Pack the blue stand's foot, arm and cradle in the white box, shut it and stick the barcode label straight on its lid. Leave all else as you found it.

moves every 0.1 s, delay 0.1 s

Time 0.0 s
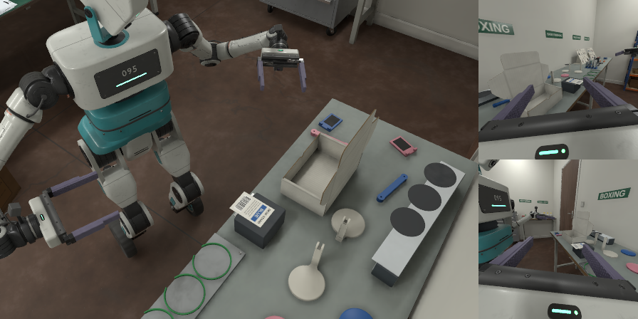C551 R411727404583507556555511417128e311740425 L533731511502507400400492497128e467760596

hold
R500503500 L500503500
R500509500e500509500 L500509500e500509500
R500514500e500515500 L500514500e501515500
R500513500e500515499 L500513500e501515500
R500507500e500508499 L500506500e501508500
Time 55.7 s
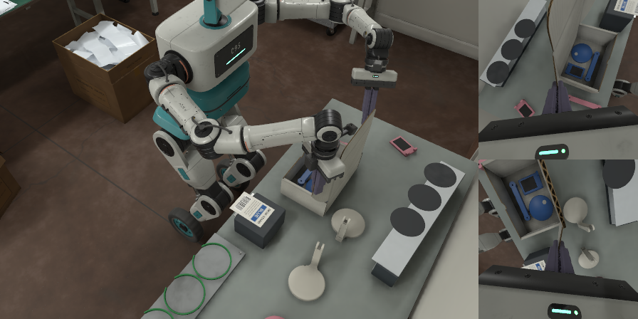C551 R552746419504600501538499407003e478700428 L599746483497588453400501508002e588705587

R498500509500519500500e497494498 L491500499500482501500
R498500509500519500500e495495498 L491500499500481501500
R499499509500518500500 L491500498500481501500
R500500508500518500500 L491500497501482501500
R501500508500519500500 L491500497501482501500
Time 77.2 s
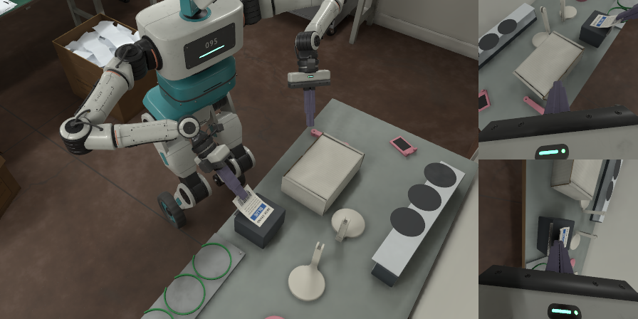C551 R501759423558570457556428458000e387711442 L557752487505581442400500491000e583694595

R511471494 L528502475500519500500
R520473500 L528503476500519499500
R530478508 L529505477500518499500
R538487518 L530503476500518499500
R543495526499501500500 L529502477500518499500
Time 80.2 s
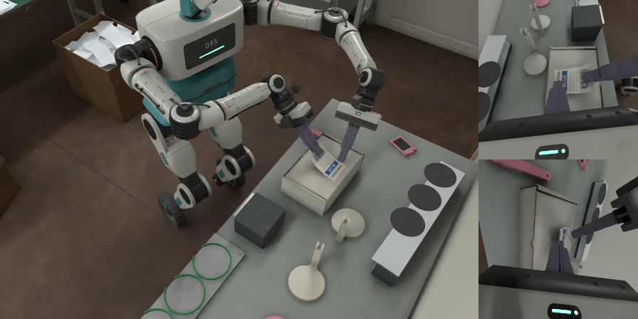C551 R561760464556569455554428456000e460710454 L577761456472582450413500549000e578705563

R499509501 L493514491
R500502500500500500510 L497514497
L500508500
hold
hold
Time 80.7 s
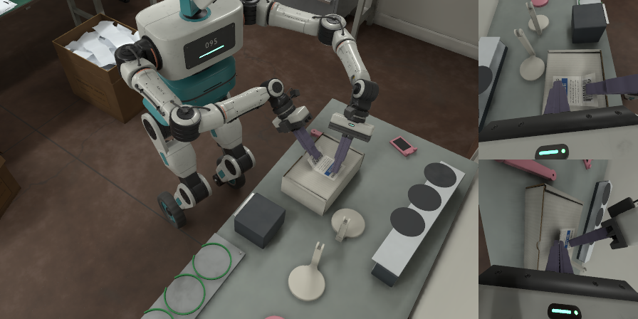C551 R560764464556569455554428456000e459713454 L573766451472581449413500549000e577708558

hold
hold
R499499501
R495494504
R490488506500500500510 L500506501
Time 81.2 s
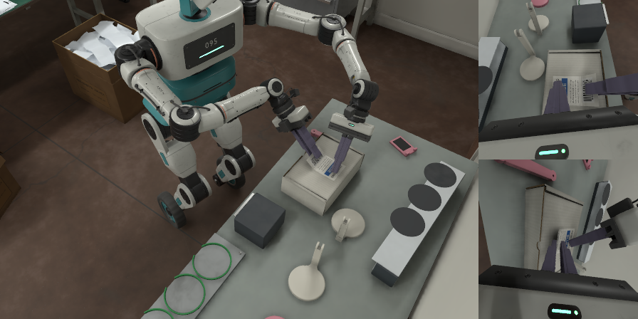C551 R560764465556569455554428456010e459712454 L573766451472581449413500549000e577708559

R486484505 L496500504e502494504
R483483500500501500530 L490494509
R479479495 L484493513
R475476492500500501539 L483499515
R478479491 L488508510
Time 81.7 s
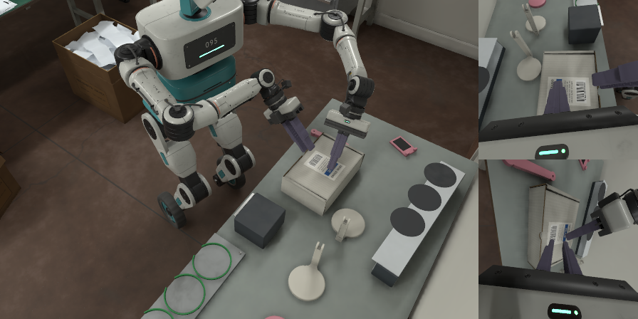C551 R552755466556569455553428456033e454707450 L569764454472582450413500549000e578705563

R485485493 L495512504
R492493496 L499509501
L499506502
L495500505
L489493510
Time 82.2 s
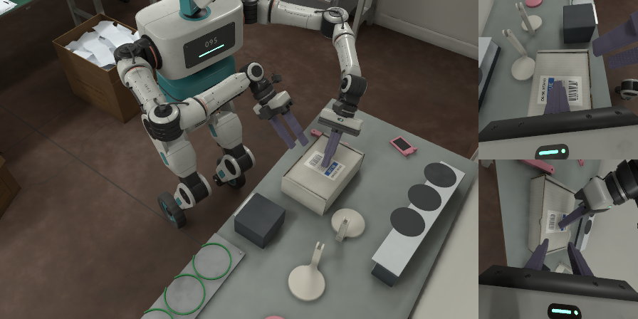C551 R544748463556569455554428456050e448703446 L566766457472581449413501548000e580705566

L484493513
R500499500 L483499515
L488509510
L496512503
L499509500
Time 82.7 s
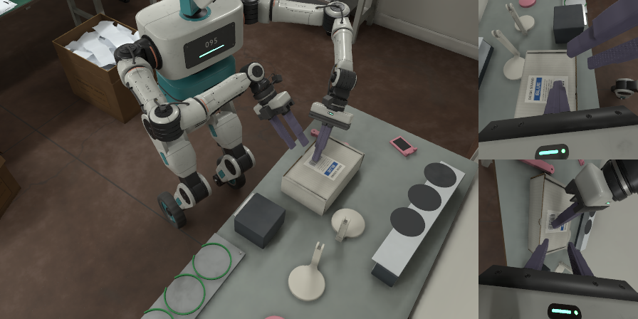C551 R544748463556569455554428456050e448703446 L558766463472582450413500549000e581704572

L499506501
L499498501
L499490501
L500488500
hold
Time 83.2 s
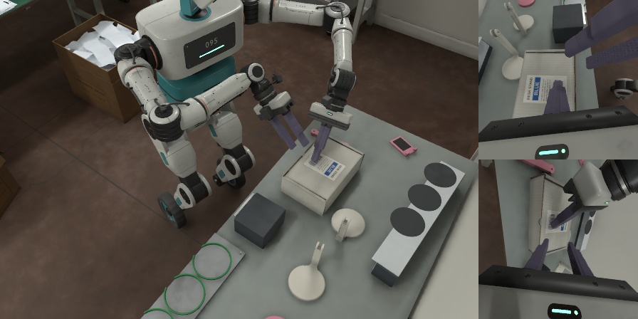C551 R544748463556569455554428456050e448703446 L558765463472582450413500549000e581703572

hold
hold
R491500497504503498507 L505495514500495500523e503491516
R481500495509506497517 L511490530500490500540
R474499493512509496500 L516486541499486500540
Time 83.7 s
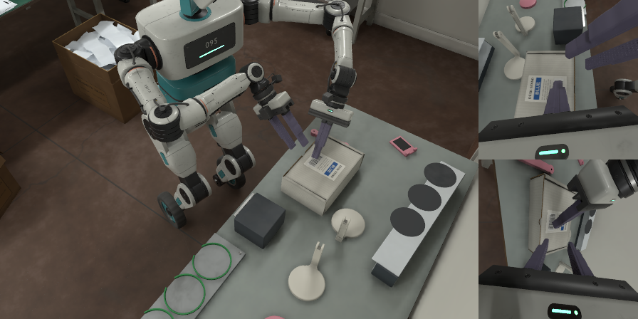C551 R543748462556570455552429454050e447704445 L559763465474582449411500546000e582701574

R471498492512510496526e471501489 L518485547499485500540
R469500491513510496500e468503490 L518485549500484501540
R469499491514511496510 L518485549501484501540
R469500492514511497500 L518485549501484500540
R470500492513510497510 L519485549500484500522
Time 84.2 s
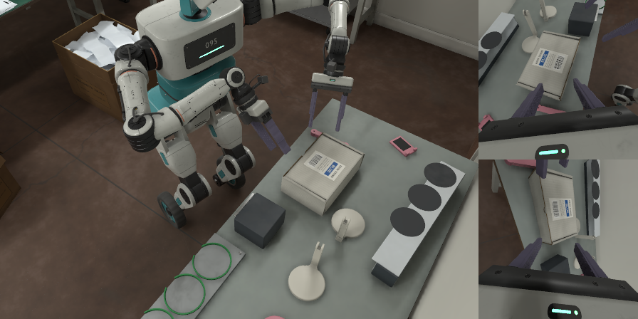C551 R527747458554576463536439429086e430707440 L568754491489581442402500519088e582698604

R470500492513510496500 L519485549500484500500
R470499492513511496509 L518486548501484500500
R470499491513511496500 L516488541501487500500
R470499491513510496505 L512491531501490501500
R470499492513510496500 L507495516
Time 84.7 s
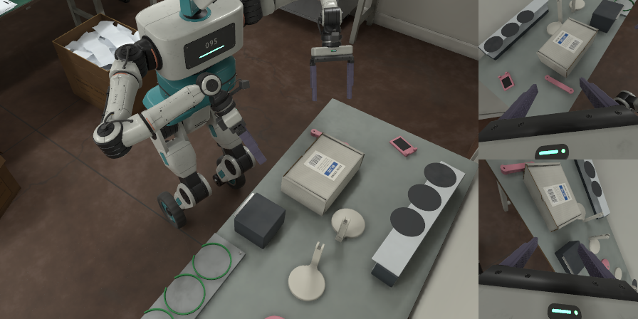C551 R510747453554580472516458411105e410711438 L577746516507581441401500489110e573703630

R471499492513510496500 L502499505
R471499491514510496500 L501500500500500500500
R470498491514510496500 L500500500
R470498491513511496500
R472498492512510497500
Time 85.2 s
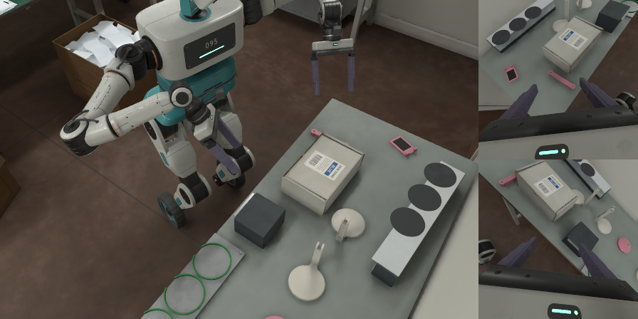C551 R494746448556581483495483402110e386712442 L579745521509581442401499485110e571704634

R477498494510508497500
R483499495508506498500
R491500497504503499500
hold
hold
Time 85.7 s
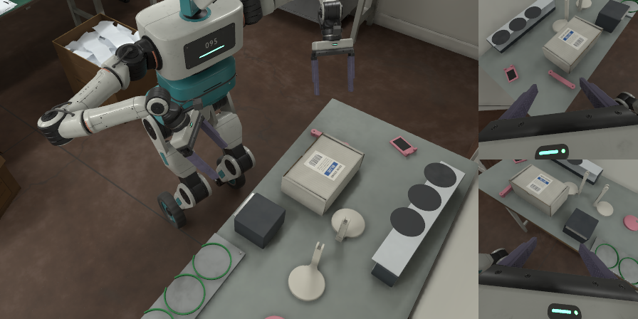C551 R483745445558581489481500402110e371710449 L579745521509581442401499485110e571704634

hold
hold
hold
hold
hold
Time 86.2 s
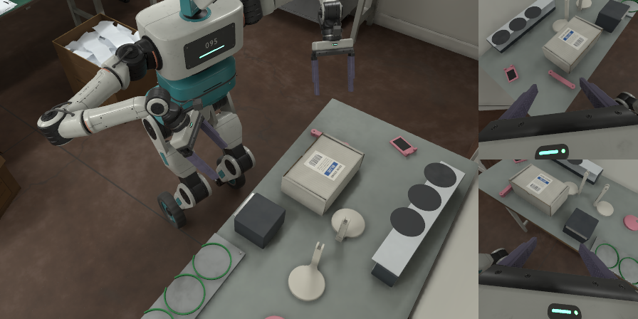C551 R483745445558581489481500402110e371710449 L579745521509581442401500485110e571704634

hold
hold
hold
hold
hold
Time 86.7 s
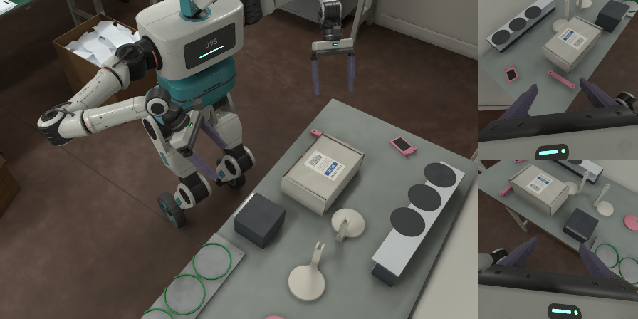C551 R483745445558581488481500402110e371710449 L579745521509581442401500485110e571704634

done
